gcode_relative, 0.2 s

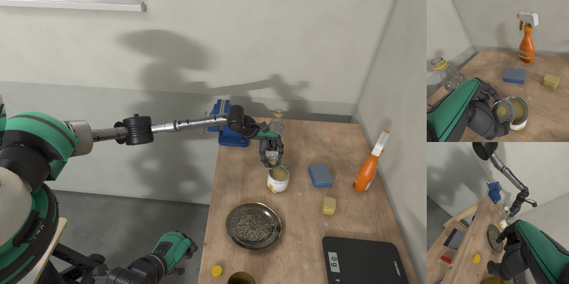R 450 23 154, 36 20 -91, 9 96 25, 26, tips 15 18 124, 15 75 126, 7 44 74, -10 40 66, -21 39 59. L 684 438 111, 28 -30 -91, -70 -71 2, 34, tips 16 -13 124, 16 -79 125, 6 -45 62, -10 -43 56, -22 -42 51. Camera 568 -348 888, -9 74 -67, 99 12 0

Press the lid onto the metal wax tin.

T1 G91 G1 X0.0 Y0.0 Z0.0 A0.0 B0.0 C0.0 S26.3
T2 G91 G1 X1.6 Y1.0 Z-0.5 A0.0 B0.0 C0.0 S19.2
